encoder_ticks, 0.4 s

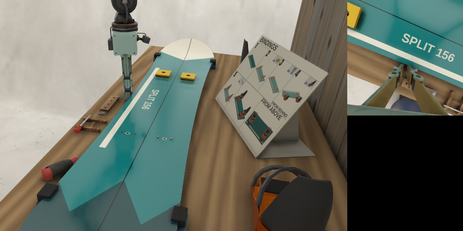R joints 69 43 97 -1 38 8, 328 -775 -6, 1 -5 -100, -97 -24 0, 12. Torso joints 20. Base. Camera -760 -1088 483, 88 11 -46, 15 -99 7
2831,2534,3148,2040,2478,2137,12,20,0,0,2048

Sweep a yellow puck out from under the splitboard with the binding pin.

2823,2538,3136,2044,2492,2062,0,20,0,0,2048
